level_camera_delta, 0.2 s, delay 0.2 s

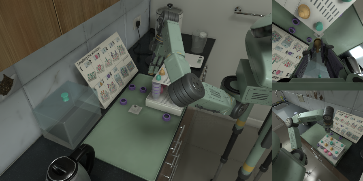R 67 587 881, -27 96 -8, 28 0 -96, 18. Base. Camera 1701, -1 64 77, 100 2 0

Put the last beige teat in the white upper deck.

R562488580500522499497 B500500500
